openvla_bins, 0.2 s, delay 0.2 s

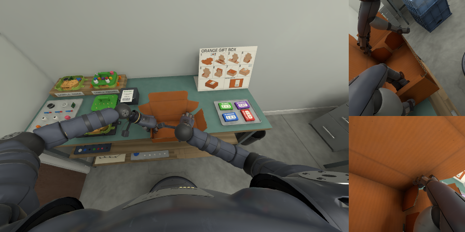R 48 72 685, 1 50 86, 23 -84 49, 96, tips 15 -35 107, 21 128 109, 5 129 109, -12 128 106, -30 122 87. L -133 91 695, 0 54 84, -100 5 -4, 6, tips 16 -38 123, 23 -59 124, 6 -59 123, -10 -44 55, -22 -42 51. Base. Head -6 56. Camera 670, 0 -56 -83

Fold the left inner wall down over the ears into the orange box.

128 128 128 128 128 128 255 128 128 128 128 128 128 127 127 129 128 128 128 128 128 128 127 129 129 128 128 128 1 129 128 128 128 128 128 128 129 127 128 128 128 128 128 128 128 128 128 128 128
